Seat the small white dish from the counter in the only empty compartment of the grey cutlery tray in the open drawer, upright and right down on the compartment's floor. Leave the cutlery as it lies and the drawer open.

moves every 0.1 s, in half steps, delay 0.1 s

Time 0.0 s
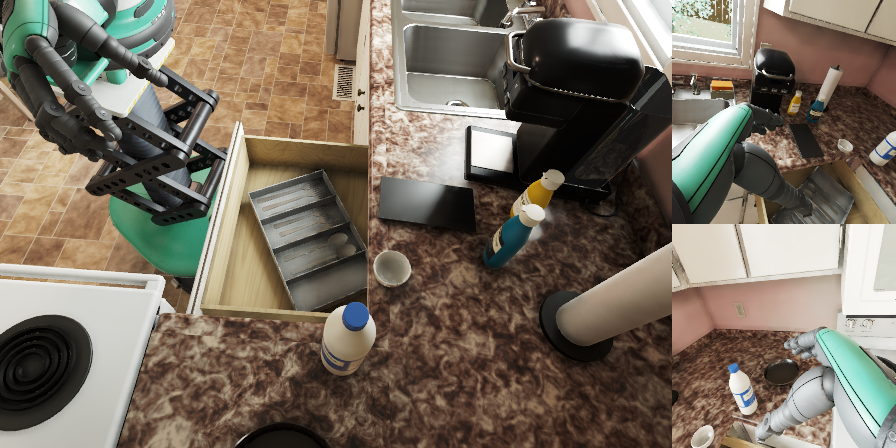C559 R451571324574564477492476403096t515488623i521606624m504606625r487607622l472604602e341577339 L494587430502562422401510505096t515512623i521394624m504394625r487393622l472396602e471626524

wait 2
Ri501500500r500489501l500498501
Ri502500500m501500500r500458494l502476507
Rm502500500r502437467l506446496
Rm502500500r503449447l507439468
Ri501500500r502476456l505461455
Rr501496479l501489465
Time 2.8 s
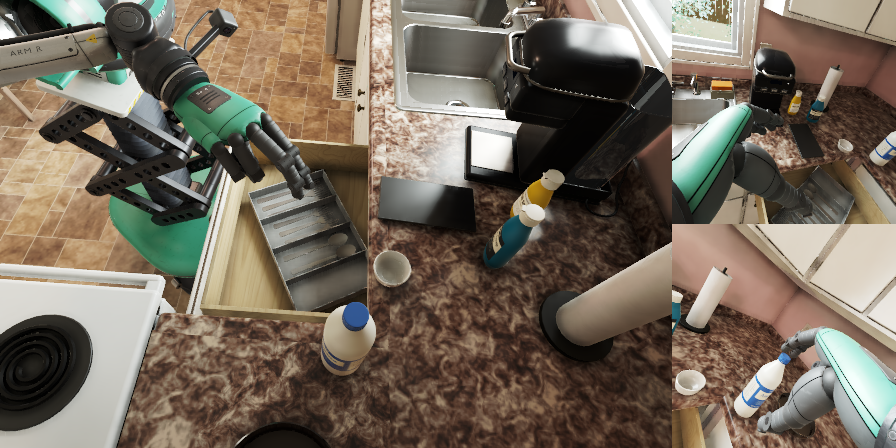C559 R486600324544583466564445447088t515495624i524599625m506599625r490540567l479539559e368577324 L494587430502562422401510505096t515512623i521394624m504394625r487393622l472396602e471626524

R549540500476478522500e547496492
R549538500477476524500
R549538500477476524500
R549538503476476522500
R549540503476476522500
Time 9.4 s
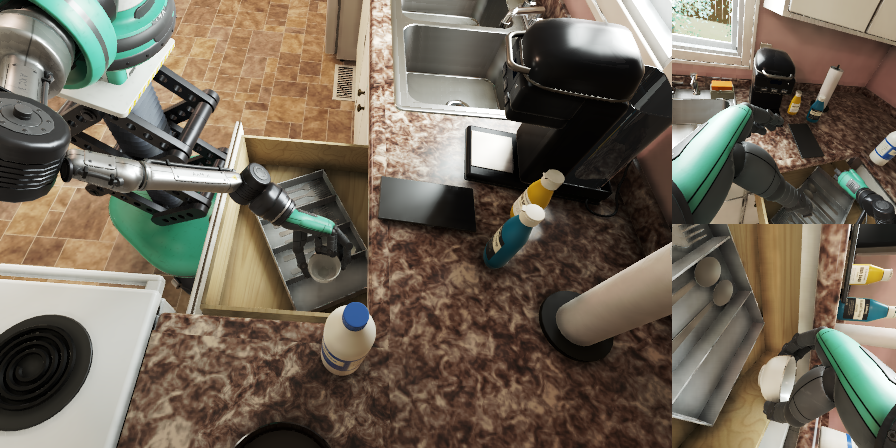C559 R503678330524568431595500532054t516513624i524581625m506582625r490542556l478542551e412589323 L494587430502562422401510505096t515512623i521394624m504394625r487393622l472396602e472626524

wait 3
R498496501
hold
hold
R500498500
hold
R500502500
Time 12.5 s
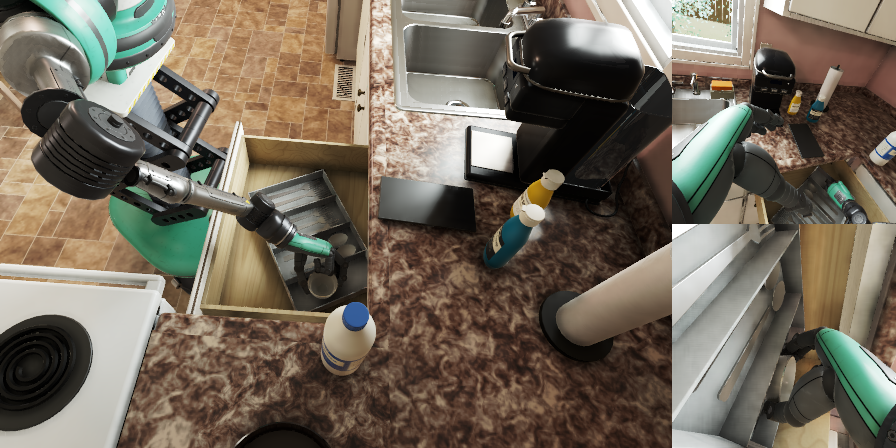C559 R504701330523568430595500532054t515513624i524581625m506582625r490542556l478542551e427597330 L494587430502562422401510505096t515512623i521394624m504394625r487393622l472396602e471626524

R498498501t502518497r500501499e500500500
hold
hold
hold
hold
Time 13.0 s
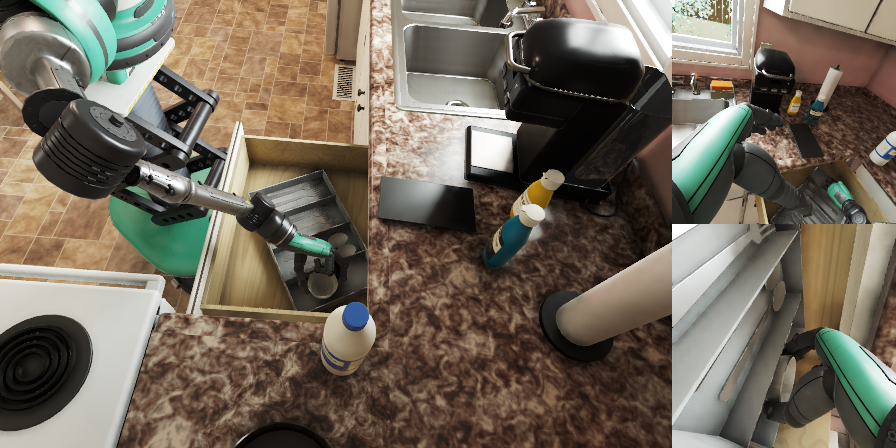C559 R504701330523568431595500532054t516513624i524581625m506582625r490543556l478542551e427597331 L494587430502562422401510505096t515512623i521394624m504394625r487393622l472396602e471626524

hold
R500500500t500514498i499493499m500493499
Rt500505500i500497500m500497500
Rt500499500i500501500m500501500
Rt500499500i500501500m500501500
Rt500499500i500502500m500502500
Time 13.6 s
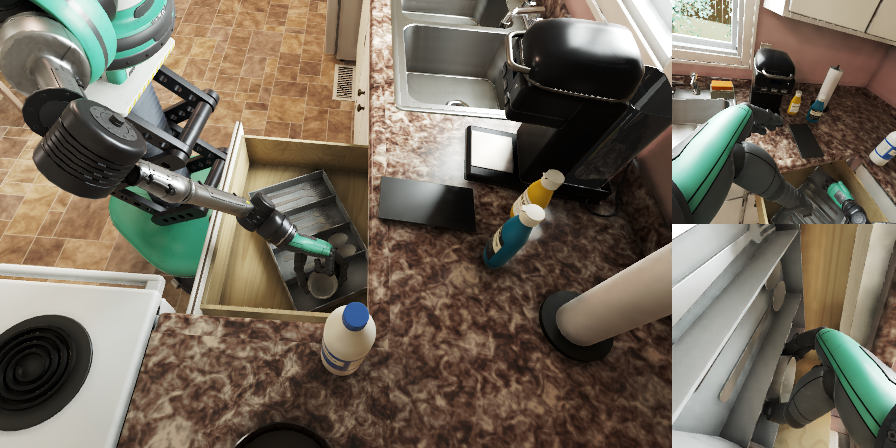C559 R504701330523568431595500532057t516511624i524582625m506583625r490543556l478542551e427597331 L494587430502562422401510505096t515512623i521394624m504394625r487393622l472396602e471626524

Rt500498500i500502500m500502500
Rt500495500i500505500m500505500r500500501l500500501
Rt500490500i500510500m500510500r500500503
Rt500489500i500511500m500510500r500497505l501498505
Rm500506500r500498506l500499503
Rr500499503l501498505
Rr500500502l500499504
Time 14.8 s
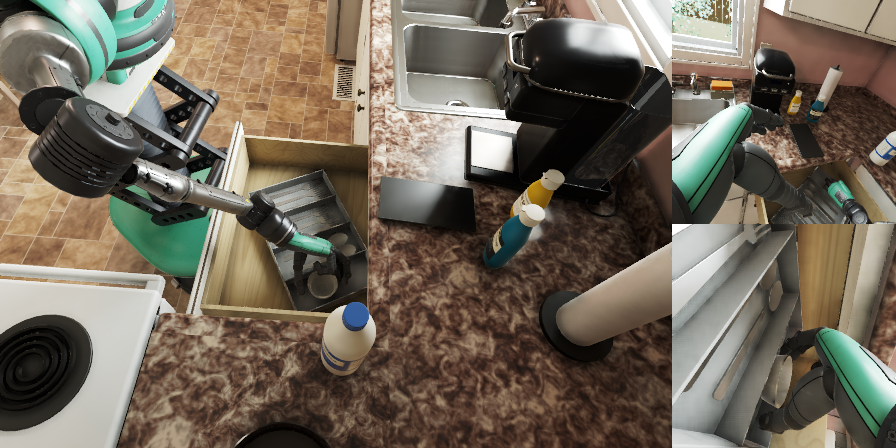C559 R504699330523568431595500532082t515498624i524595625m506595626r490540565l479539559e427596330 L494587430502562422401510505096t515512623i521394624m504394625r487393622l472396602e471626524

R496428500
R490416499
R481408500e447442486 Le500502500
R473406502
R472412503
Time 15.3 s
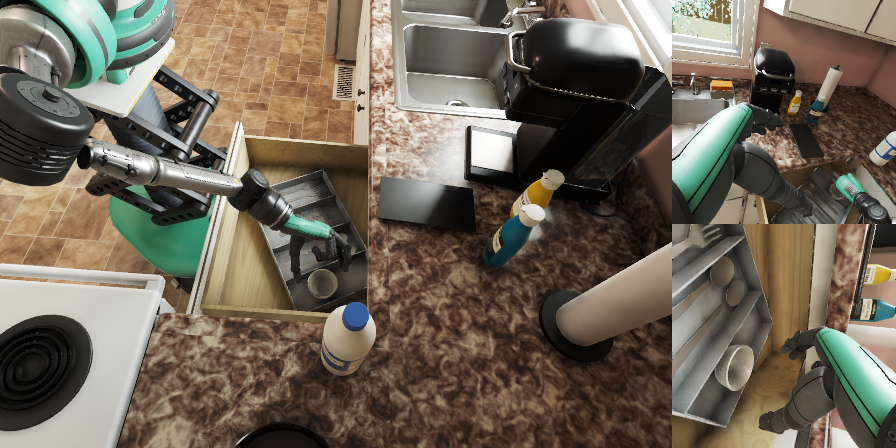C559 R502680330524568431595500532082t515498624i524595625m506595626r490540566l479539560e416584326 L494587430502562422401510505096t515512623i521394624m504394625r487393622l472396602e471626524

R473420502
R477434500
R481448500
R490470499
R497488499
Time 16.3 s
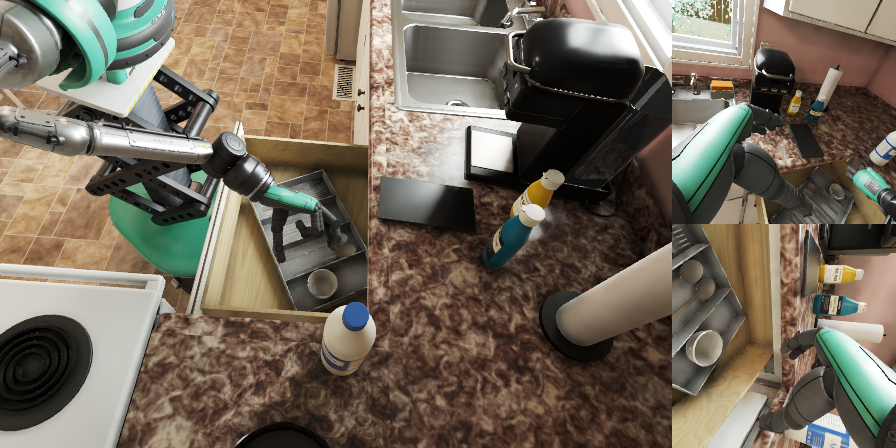C559 R495660331523568431595500532082t515498624i524595625m506595626r490540566l479539560e401574324 L494587430502562422401510505096t515512623i521394624m504394625r487393622l472396602e471626524

hold
hold
hold
hold
hold
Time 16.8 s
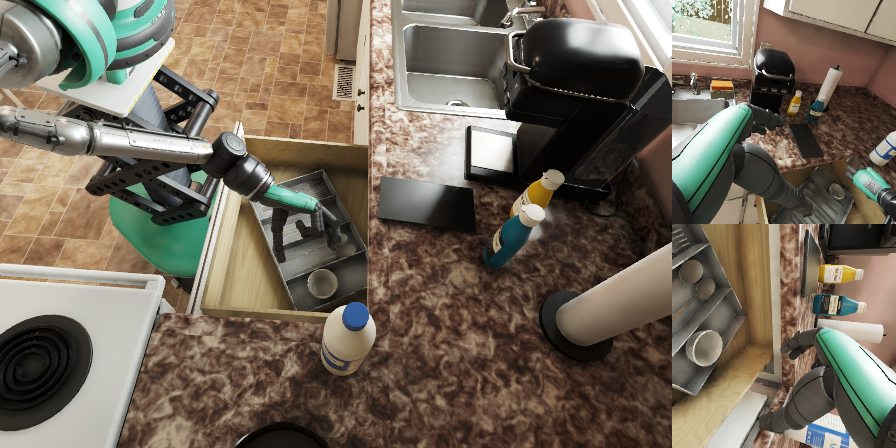C559 R495660331523568430595500532082t515498624i524595625m506595626r490540566l479539560e401574324 L494587430502562422401510505096t515512623i521394624m504394625r487393622l472396602e471626524

done
